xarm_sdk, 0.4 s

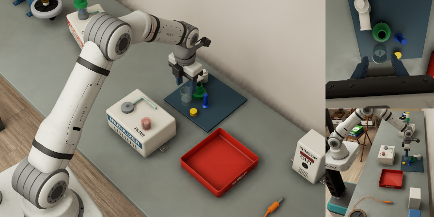R 642 175 909, 0 0 -100, 15 -99 0, 52. Base. Camera -69 -832 2229, 34 56 -76, 82 -57 -5
arm.set_servo_cartesian([642.1, 174.9, 908.6, 179.8, 0.1, 8.6])
arm.set_gripper_position(400)
base.move(0.0, 0.0, 0.0)

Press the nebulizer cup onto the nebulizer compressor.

arm.set_servo_cartesian([641.9, 174.1, 871.6, 179.8, 0.2, 8.6])
